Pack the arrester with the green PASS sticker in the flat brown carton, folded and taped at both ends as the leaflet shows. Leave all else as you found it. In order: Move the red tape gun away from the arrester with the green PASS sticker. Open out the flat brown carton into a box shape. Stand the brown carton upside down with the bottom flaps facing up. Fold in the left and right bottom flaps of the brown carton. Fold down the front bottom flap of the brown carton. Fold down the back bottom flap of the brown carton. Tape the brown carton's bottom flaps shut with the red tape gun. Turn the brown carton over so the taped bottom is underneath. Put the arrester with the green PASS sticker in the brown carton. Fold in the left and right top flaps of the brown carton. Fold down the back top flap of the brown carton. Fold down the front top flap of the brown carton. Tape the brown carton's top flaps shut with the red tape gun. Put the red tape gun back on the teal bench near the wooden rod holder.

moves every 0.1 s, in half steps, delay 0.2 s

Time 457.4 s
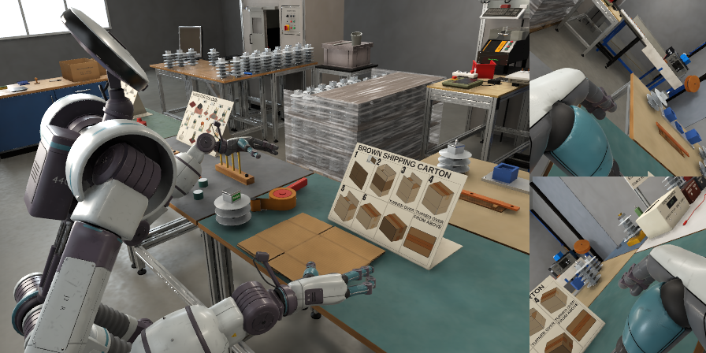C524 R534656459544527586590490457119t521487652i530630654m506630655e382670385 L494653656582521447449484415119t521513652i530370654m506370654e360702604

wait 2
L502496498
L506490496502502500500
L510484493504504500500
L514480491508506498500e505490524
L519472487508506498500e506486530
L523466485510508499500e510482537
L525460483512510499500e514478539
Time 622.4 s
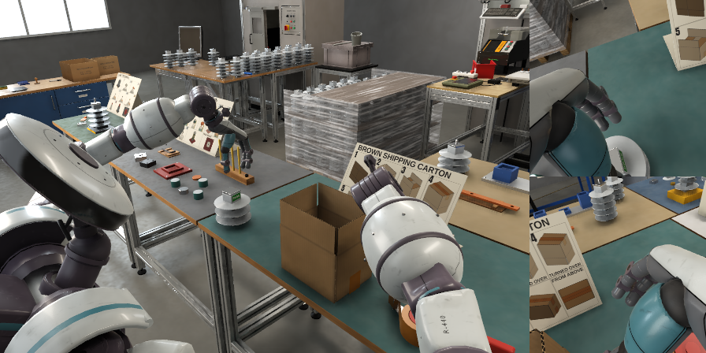C524 R574639477496579561600508496076t521510653i534606655m509607654e547611330 L467637587500598479437484424076t521490653i530394655m506394655e345617558

R508500508500520454500 L481498515516506499500
R506504506500514466500
hold
hold
R500500500
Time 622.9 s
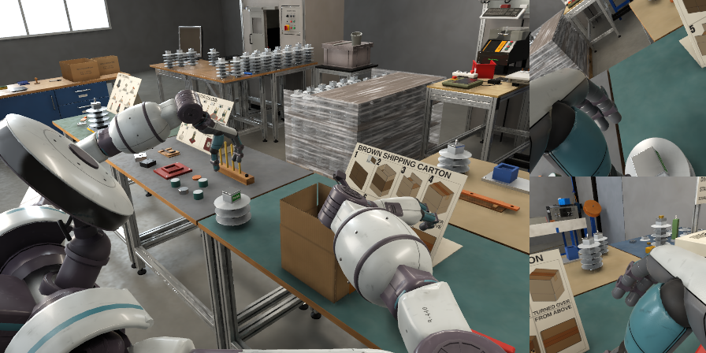C524 R577639478531574559595474483076t521510653i534606655m509607654e549612336 L460636594500600500431501427076t521490653i530394655m506394655e334618555

hold
hold
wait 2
L502500500
hold
hold
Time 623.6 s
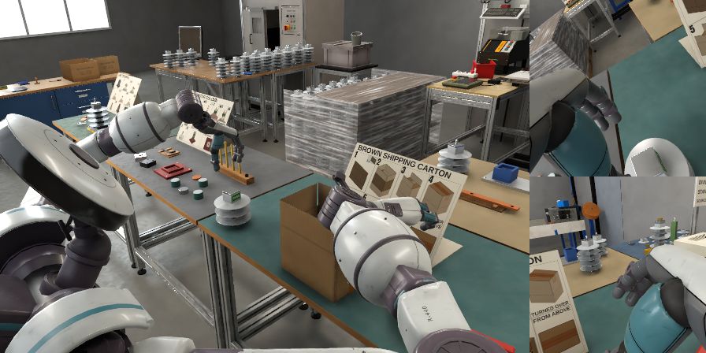C524 R577639478531574559595474482076t521510653i534606655m509607654e549612337 L460636594500600500431500427076t521490653i530394655m506394655e334618555

hold
L502548500t500497500i500503500m500503500
L504594502500498500500t500496500i500502500m500501500
L506624502t501489500i500507500m500504500e480526495
L504616504500498500500t500499500i500501500m500501500
L502600500m500501500
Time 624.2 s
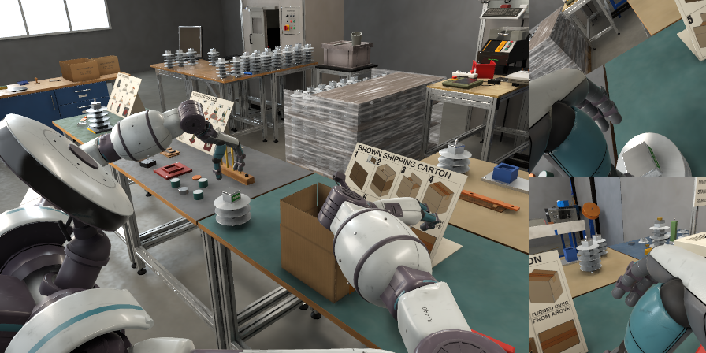C524 R577639478531574559595474482076t521510653i534606655m509607654e549612337 L461648594500600500432500427071t521487653i530396655m506395655e333621555

L500582500
L500546500
L500518500
hold
hold
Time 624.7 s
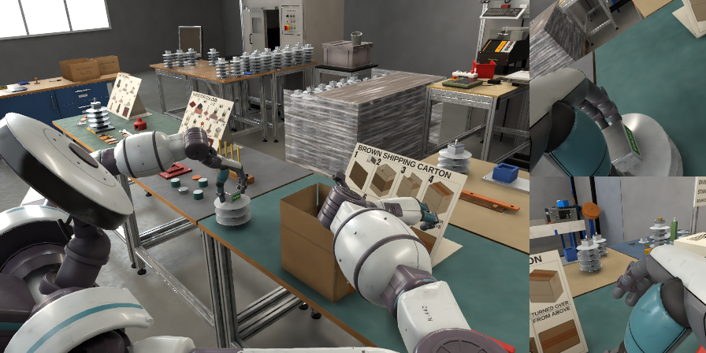C524 R577639478531574559595474482076t521510653i534606655m509607654e549612337 L461667594500600500432500427070t521487653i530397655m506397655e330626554

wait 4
Lt500496500i500503500m500504500
Lt500495500i500505500m500505500
Lt500495500m500505500
Lt500496500i500505500m500505500
Lt500496500i500505500m500505500
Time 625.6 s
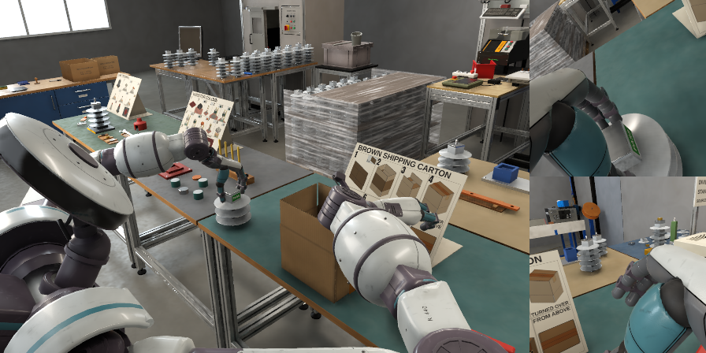C524 R577639478531574559595474482076t521510653i534606655m509607654e549612337 L461667594500600500432500427064t521484653i530400655m506400655e330626554

Lt500496500i500505500m500505500
Lt500496500i500505500m500505500
Lt500496500i500505500m500501500
Lt500496500i499500500
Lt500496500i500499500m500499500
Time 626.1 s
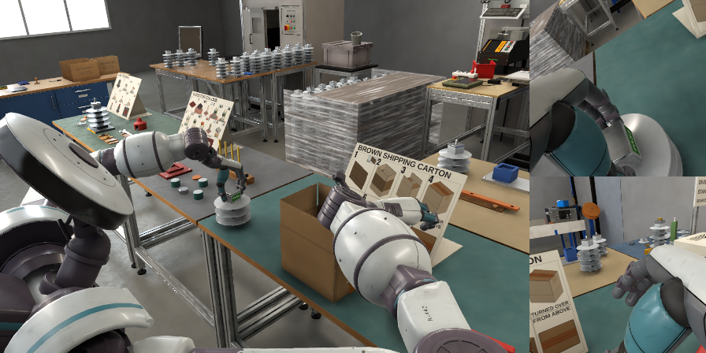C524 R577639478531574559595474482076t521510653i534606655m509607654e549612337 L461667594500600500432500427051t522478653i530407655m506406655e330626554

Lt500496500
Lt500496500
Lt500496499i500505499m500503499
Lt501484497i500513498m500508498
Lt502472492i499521495m500512496
Lt503468491i499522495m500512497
Lt503467490i499523495m500512497
L500494500t503468490
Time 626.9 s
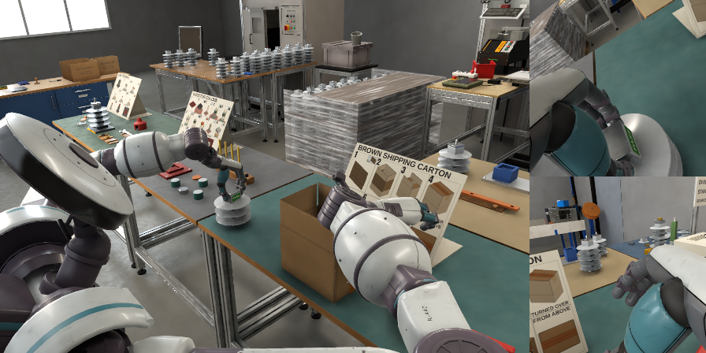C524 R577639478531574559595474482076t521510653i534606655m509607654e549612337 L461667594500600500432500427043t522471653i529408654m505408654e330626554

L498476498
L500450498
L508422490500510500500
L517400481500522500500
L524394469500532500500e524474507
Re500496500 L528388465502538500500e530468508
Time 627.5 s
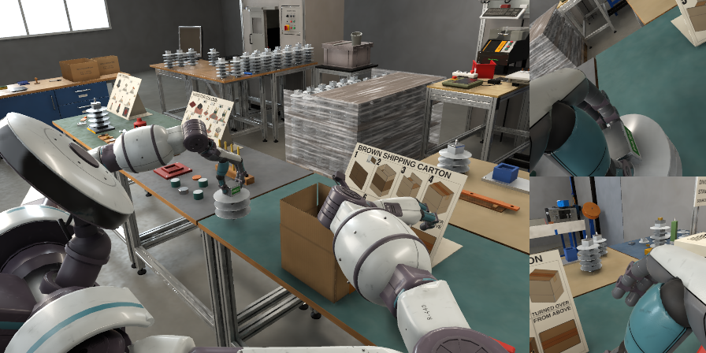C524 R577639479531574559595474482076t521510653i534606655m509607654e549612337 L463656592500600499427499431043t522471653i529409655m505408655e332624555

L530388463500542500500e532470508
L530384463500542500500e540468508
L530388463500542500500
L532390462500542500500
L536394460500540500500
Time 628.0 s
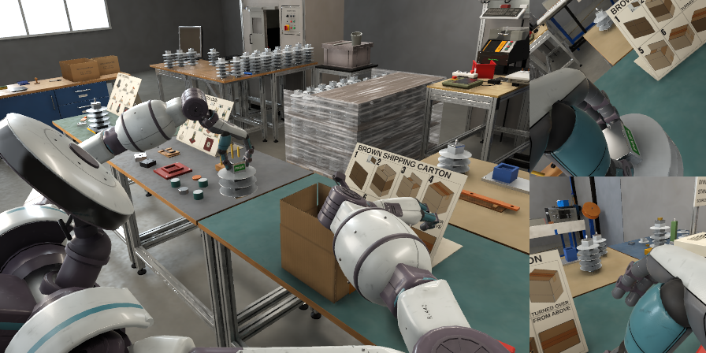C524 R577639479531575559595474482076t521510653i534606655m509607654e549611337 L469632585500600500410500457043t522471653i529409655m505408655e338618557

Re500498500 L540398454500540500500e566464507
L547406444500542500500e576458504
L555414433500542500500e582462502
L564432423500538500500e588470500
Re502498500 L570446417500534500500e584474498
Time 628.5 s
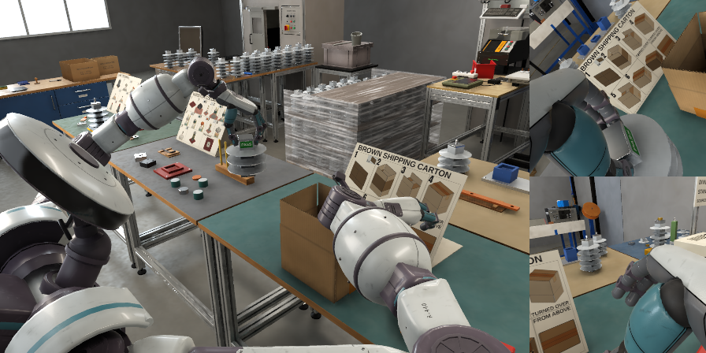C524 R577639479531575559595474482076t521510653i534606655m509607654e549611337 L479608573500600500400500492043t522471653i529409655m505408655e354610558

Re502502500 L572468416500530500500e580480496
L572476416500528500500e581482492
Re500498500 L570486415500524500500e575488492
Re500496500 L570494415500522500500e573492490
Re500494500 L570496415500522500500e571492488
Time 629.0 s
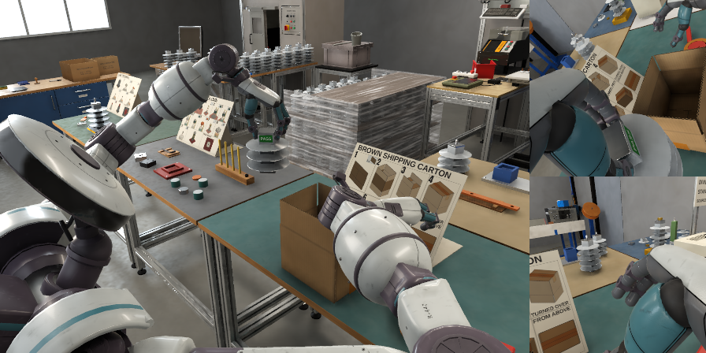C524 R577639479531575559595474482076t521510653i534606655m509607654e549611337 L497599553500600500402500521043t522471653i529409655m505408655e375604558

Re500506502 L570498417500522500500e573494484
L570496415500522498500e575492482
L570498415500520498500e579490478
R500496500502500500500 L570494415500520500500e579492474
L570496417500522500500e582492470
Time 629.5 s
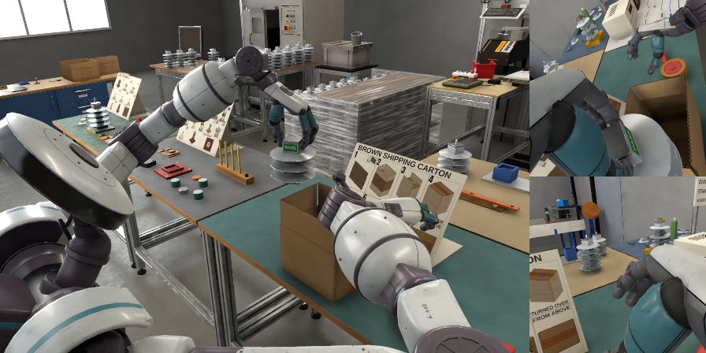C524 R577639478531575559595474482076t521510653i534606655m509607654e549611337 L515600532500600500408500539043t522471653i529409655m505408655e394602554

L570494415500522498500e584488466
L564498421500520498500t502468490i500523494e578490466
L543494448500512498500
R498496498
L496494500
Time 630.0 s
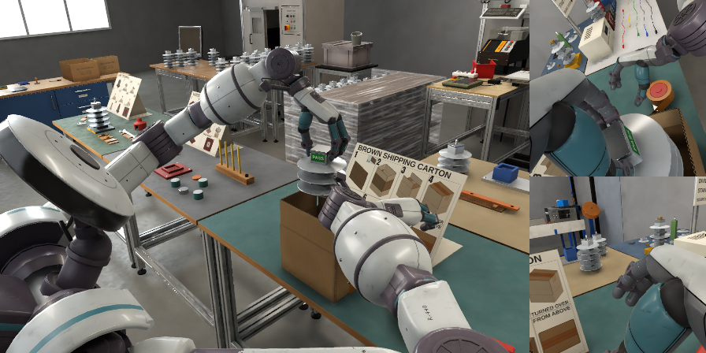C524 R578639479531574559595475482076t521510653i534606655m509607654e549612337 L533601512500600500416500555043t522471653i529409655m505408655e414600547

hold
hold
hold
hold
L500492498
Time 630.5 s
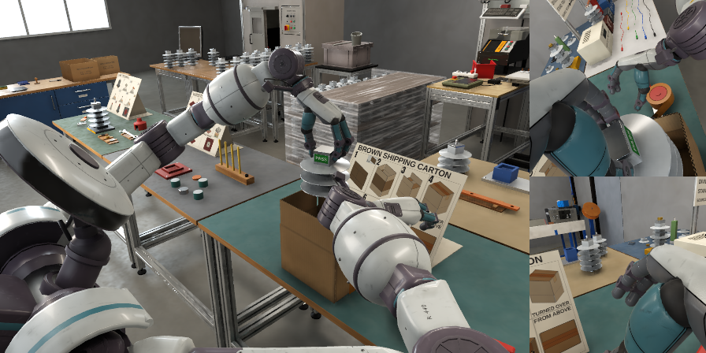C524 R577639479531574559595474482076t521510653i534606655m509607654e549612337 L533601511500600500416500555043t521471653i529409655m505408655e416600546

L500492498
hold
hold
L502508494
L504526492
L502544494
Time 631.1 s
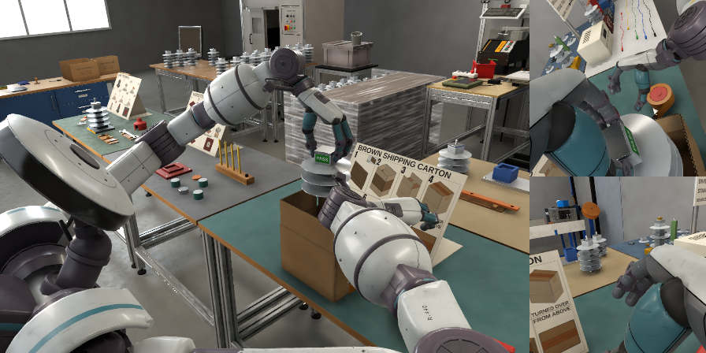C524 R577639478531574559595475482076t521510653i534606655m509607654e549612337 L534601511500600500416500555043t521471653i529409655m505408655e417600545

L500550498
L498560500e489530511
Re498500500 L498568500e485536513
L498584500e479546515
L500596498e483552513
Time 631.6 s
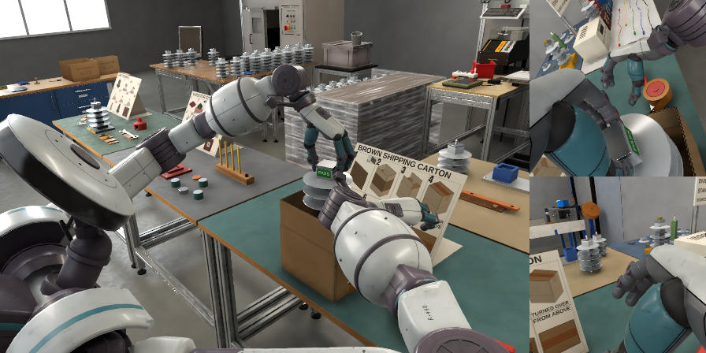C524 R577639478531574559595475482076t521510653i534606655m509607654e549612337 L534612510500600500416500555043t521471653i529409655m505408655e415607547

L500608500e481558513
L500608500500502500500e479556511
L498606498e482556509
L498604498e482556507
L498596500e484550505
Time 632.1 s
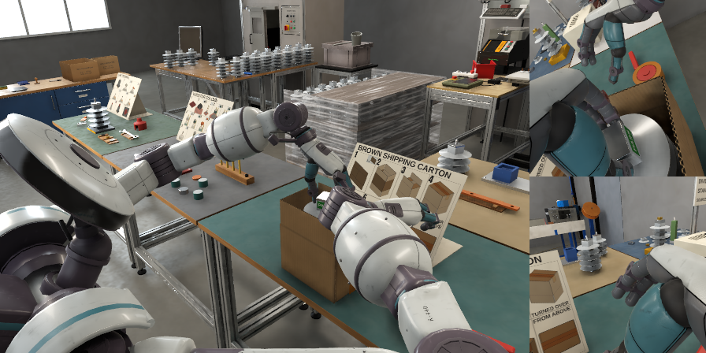C524 R577639478531574559595475482076t521510653i534606655m509607654e549612337 L534638510500600500417500555043t521471653i529409655m505408655e411620551

L500586500e486544503
L498562498e490532501
L498542498e492520502
L500514500
hold
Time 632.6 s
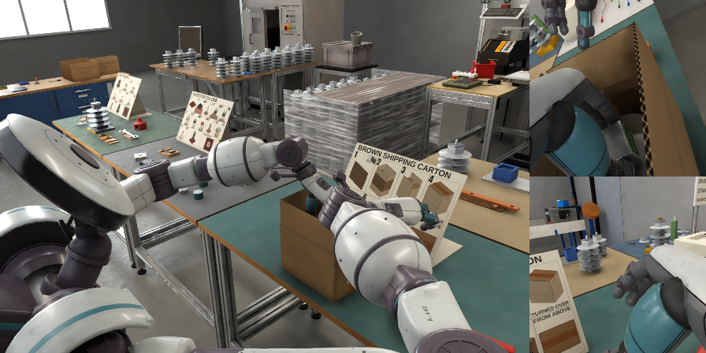C524 R577639478531574559595475482076t521510653i534606655m509607654e549612337 L534663510500600500417500556043t521471653i529409655m505408655e407632552

hold
hold
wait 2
L496492500
hold
hold
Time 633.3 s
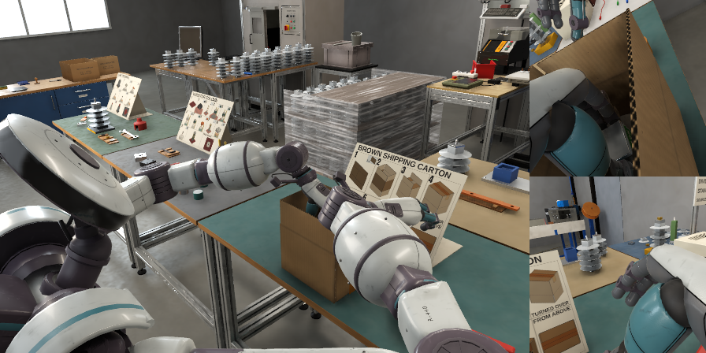C524 R577639478531574559595475482076t521510653i534606655m509607654e549612337 L534665510500600500417500556043t521471653i529409655m505408655e407633552

hold
L498498500t501476493i500517496m501509497
Lt500492498i500506499m500503499
Lt501500500i500499500m500499500
Lt501500500
Lt500499500i500499500m500499500
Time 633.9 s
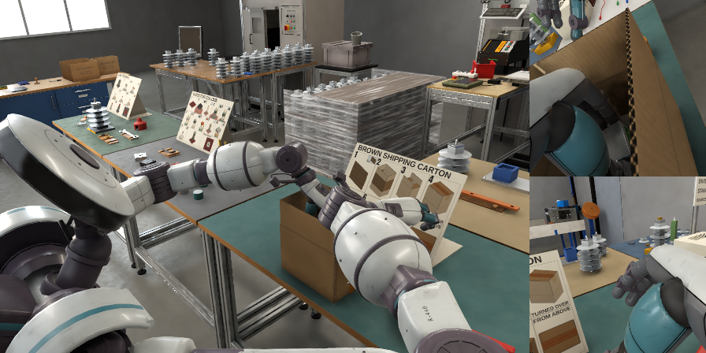C524 R577639478531574559595475482076t521510653i534606655m509607654e549612337 L534666510500600500417500555044t521473653i530409655m506408654e406634552

Lt500499500i500499500m500498500
Lt500501500i500497500m500496500
Lt500506500i500494500m500495500
Li500495500m500497500
Li500499500m501500500
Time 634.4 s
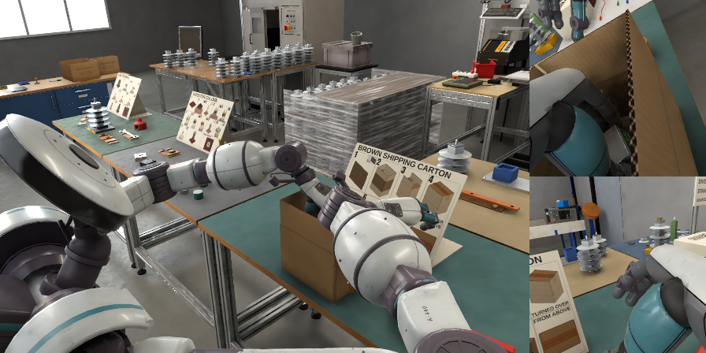C524 R577639478531574559595474482076t521510653i534606655m509607654e549612337 L534665510500600500417500555050t521476653i530406655m505405655e406633552

Lt500501500i500502500m500502500
Lm500502500
Lt500499500
Lt500498500
hold
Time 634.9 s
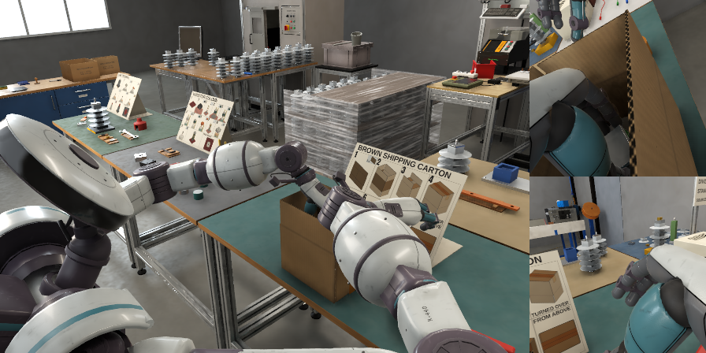C524 R577639478531574559595474482076t521510653i534606655m509607654e549612337 L534665510500600500417500556058t521482653i530404655m506404655e406633552

hold
hold
L502500500t500498499
L502502500
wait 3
R498502504 L500454500t500502500i500497500m500496500
R496502506 L500410500t500507501i500493500m500493500
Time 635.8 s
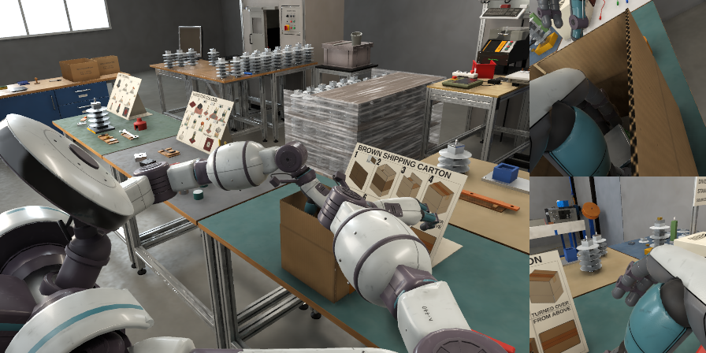C524 R577639478531574559595474482076t521510653i534606655m509607654e549612337 L534665510500600500417500556056t521480653i530404655m506404655e406634552

R496502508 L502378498t500512501i500490500m500490500e514440497
R496500506 L500384498t500512500i500489500m500490500e516436495
R496502508 L498382500t500511500i500490500m500489500e518436493
R496504508 L493390510498502498500t500510500i500490500m500489500e510450495
R496502508 L476418541491510490500t500510500i500490500m500489500e476486509
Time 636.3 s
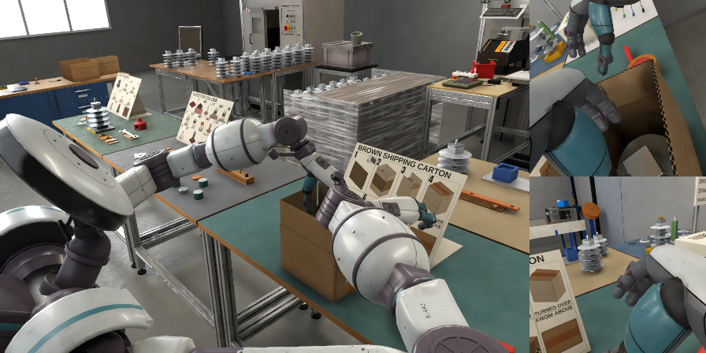C524 R576640480531574559595474482076t521510653i534606655m509607654e549612339 L534639510500600500417500556084t521494653i530390655m505390655e410621551

R494502508500498500500 L454448576481518481500t500510500i500489500m500489500e445524521
R492504510 L439478601473522477500t500510499i500493500m500490500e429556526
R493500514 L436490607471524475500t501510498i500491498m500490499e429562522
R495502510 L451510596469526470500t501510496i500490496m500490497
R498502508e502496508 L474522575468526468500t500512494i500488494m500489495
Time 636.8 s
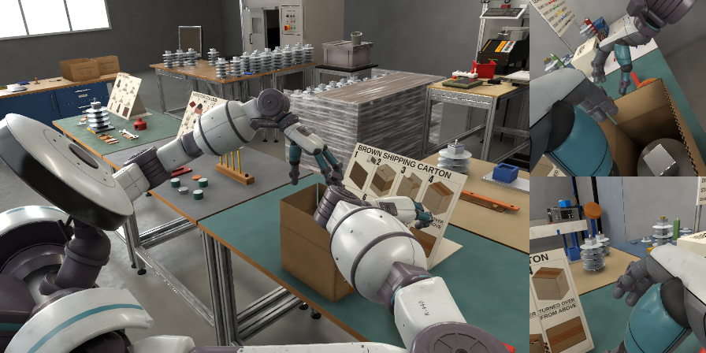C524 R575640482531574560595474483076t521510653i534606655m509607654e549612340 L525626524513598486426519564115t521510653i530375655m505374655e402623554

R496502506e500492508 L516546531470524468500t499511494i500490494m500490495e509584488
R496504506 L548560492473518475500t500507496i500493496
L547544478485510483500
R500506500
R500498500 L502500498
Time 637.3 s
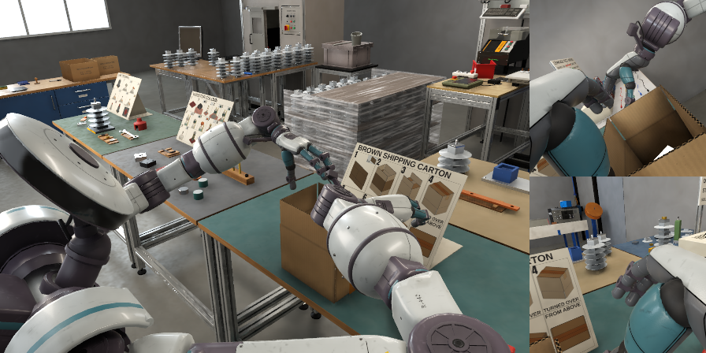C524 R574640484531574560595474483076t521510653i534606655m509607654e550611342 L527633533532585459448552567119t521524646i530360647m505359649e398641554

hold
hold
hold
hold
R502500498 L502504500
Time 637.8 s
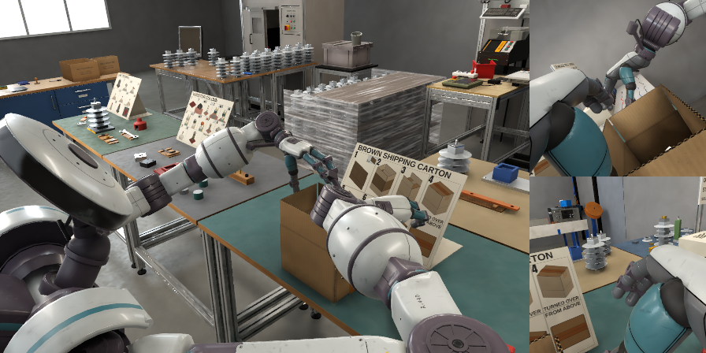C524 R573641484531574560595474483076t521510653i534606655m509607654e550612343 L528634532533585458448553567119t522525646i530360647m505359649e400644553

R502500498
hold
hold
hold
R487514517 L515510485
R474524535 L528520469500502500500
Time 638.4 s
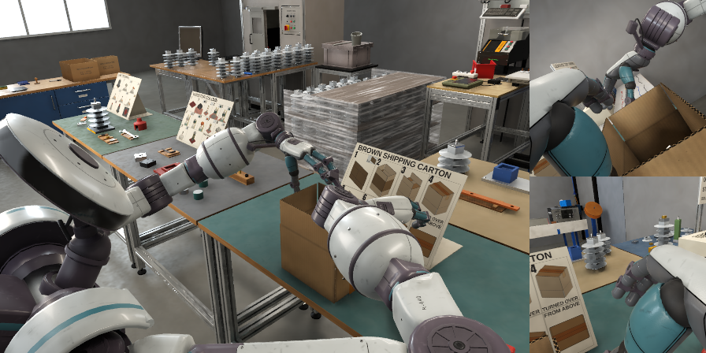C524 R574641484530574560595475483076t521510653i534606655m509607654e550612343 L528635532533585458448553567119t522525646i530360647m505359649e400645553

R468524542e503504554 L534522462
R474514537e502496548 L528512469
R483502521 L515500481
L505502488t499498500
R498500502500502500500t502496500 Lt499498501
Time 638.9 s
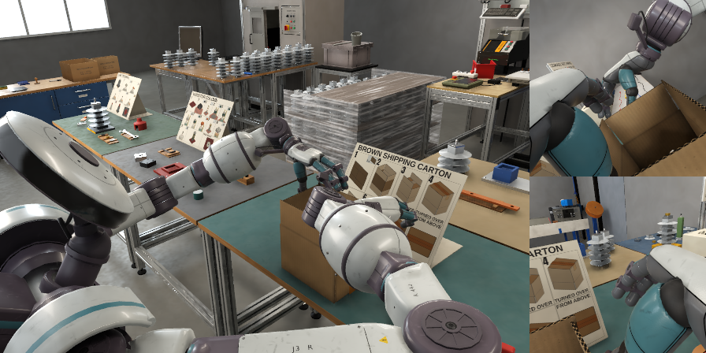C524 R568645491530574560595475483073t520513653i534606655m509607654e550613352 L534639526532585458449553568119t522526645i530360647m505359649e405647551

Rt503494500 L502502496498500500500t499497501
Rt504494500 L500500498
Rt504493500 Lt500495502
R496504508t505493500 L504504494498500498500t500495502
R489510515t505492500 L509508486498500496500
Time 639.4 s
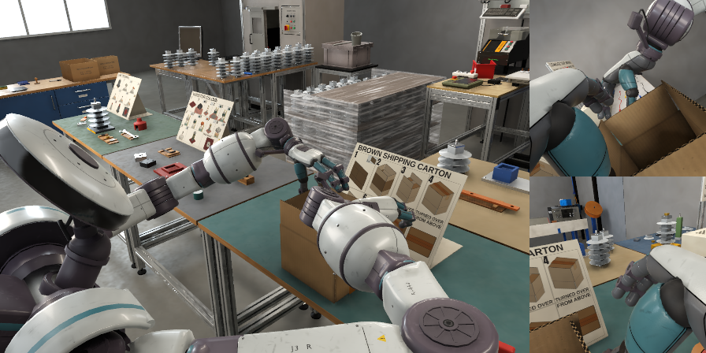C524 R568644491531574559595474482073t519513653i534606655m509607654e550613352 L534638525532585458448552568119t521527645i530360647m505359649e405646551

R483518521 L513514481496500494500t500494502e500512498
R483522525500500500500t505491499 L515518479e502516496
R485528523t505490499 L513524483494500494500t501494502e500522496
R489530519t504489500 L511528485t502494503
R493532514 L508530490496502494500
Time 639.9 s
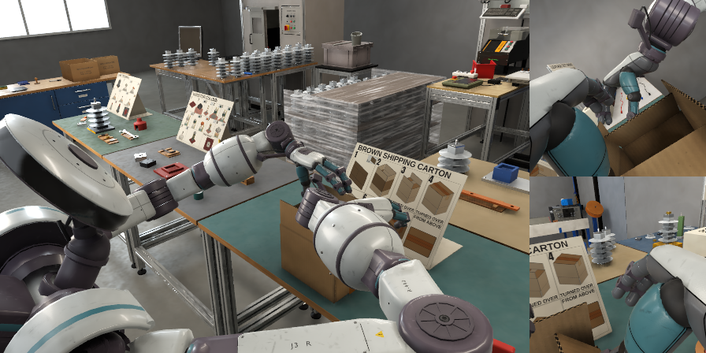C524 R565647495531574560595474483074t521512652i534606655m509607654e551614356 L536640522534584458450554567119t520525645i530360647m505359649e405648550

R495534512t503489500 L506530492496502494500
R495530510 L508532494500500500500t503496502
R498518504t501489500 L512534493508498506500
R500506494t497489500e500496492 L515532489517498513500t503498501
R503500486t496489500e499490490 L515532485521498517500t503499500
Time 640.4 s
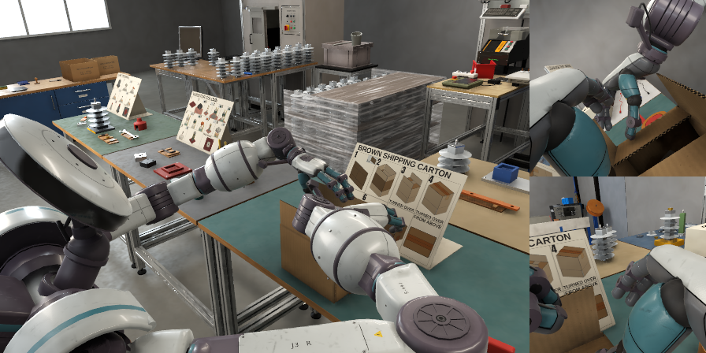C524 R564651496530574560595475483075t527511653i534606655m509607654e551617358 L538645520534586461450551569119t521521647i530360647m505359649e406649550

R503498482t493490499 L515532485525500519500t502500500
R501498482t492493499 L513532487525500521500t502501500
R501496478t491496499 L511530489521498517500t502501500
R508488468t491498499 L508524492515498513500t502502499
R510480456t492500500 L504520498510498508500
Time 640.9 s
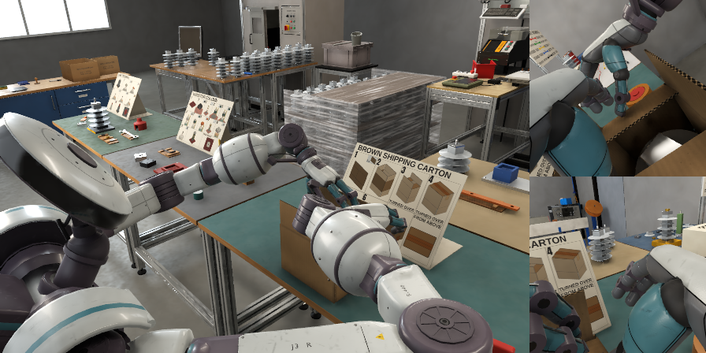C524 R564650492531574560595475482083t525504653i534606655m509607654e551615355 L540651518519596480443527578119t521522647i530360647m505359649e411641549

R509476446t496502500e495486442 L502518498508498506500
R485474441496494502500t502505500e493482432 L502518498510498507500t501501500
R447480439490482507500t504506500e490480427 L502520498510498507500e506486500
R417486442483472511500e486480429 L502526498512498509500i500501501
R407484443479470511500e485474433 L502536500513498511500t502501500i500502501m501501500
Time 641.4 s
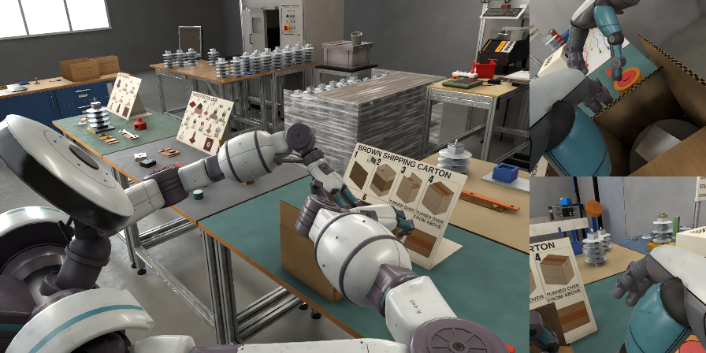C524 R563645480529575559596475485080t519506653i534606655m509607654e550613343 L541654517511599491441514579119t522524646i530359647m505359648e415636548

R405488443477468511500e483478437 L502542500513500511500e504498496
R407490445477468511500e483480439 Lm501501500e506504498
R404490459476466509500e486474463 L500528506502500504500i501501500
R393492483472466505500e496466506
R387498516472464497500e505462552 Li500499500m500502501
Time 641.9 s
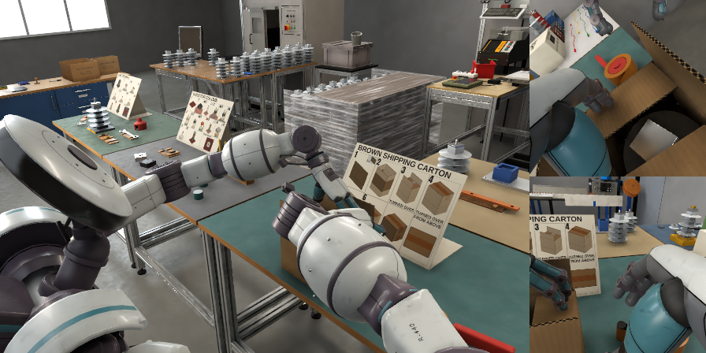C524 R539641465508586550598483514077t521509653i534606655m509607654e546608327 L541657516505600501440502580119t521525646i530361648m506358647e418631547

R393500547475466489500e511454591
R414506574479468481500e512458619
R437510593483472471500e511466633 Lm500503502
R464510582491480474500e505478608
R484508547497490486500
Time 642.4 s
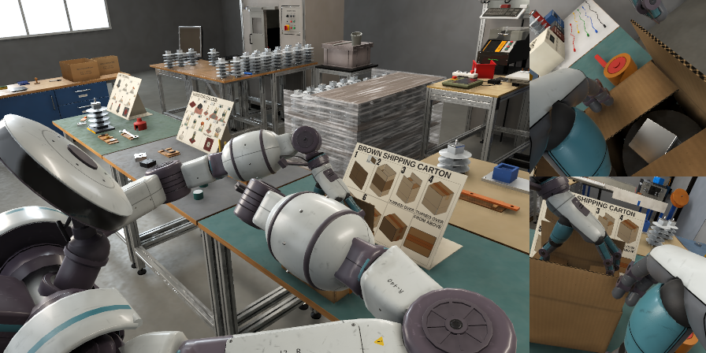C524 R514641472505594533588480544077t521509653i534606655m509607654e547598340 L541658516505600501440502580119t521524646i530360648m506358647e418631547

Lm500504502
Lt502502499
hold
Lm500504502
hold
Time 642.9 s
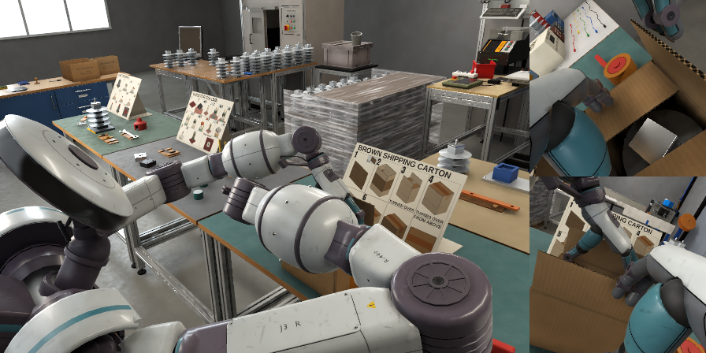C524 R511642480512594531582473550077t521509653i534606655m509607654e548596354 L541658516505600500440503580119t522525645i530360648m506358648e418631547

R502502504
R502502506
hold
Lm500505503
hold
Lm500505502
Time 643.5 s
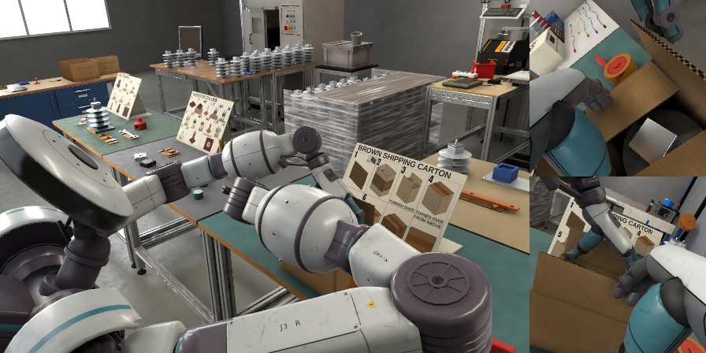C524 R510642481512594532582473550077t521509653i534606655m509606654e548596355 L541658516505600500440503580119t522524645i530360648m506358648e418631547

hold
R504504508500498498500
R510508541503492486500
R520518575507486472500e501508552
R530538586514488467500m501500501 Lt502500500m500505501
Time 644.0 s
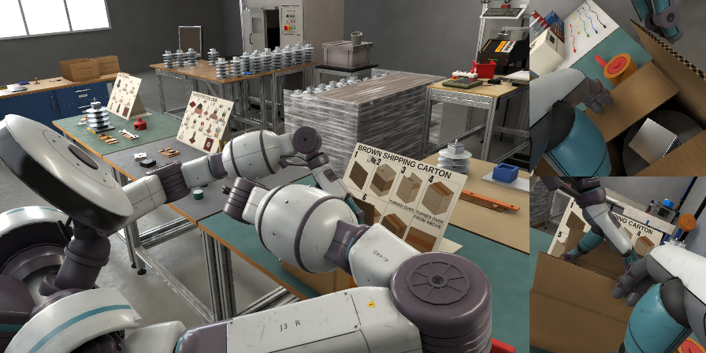C524 R511642481513594532581471551077t521509653i534606655m509606654e548596357 L541658516505600500440503580119t522525645i530360648m506359649e418632547

R534558574518492465500m501501501
R531572556522494467500m501503501e510564545 Le494506502
R526580543522496467500i500502500m501505501e508566538
R516580533524496467500m501506501e504572538 L500516506
R509572522524498469500m500505501e504570532 Lt503500500m501504501
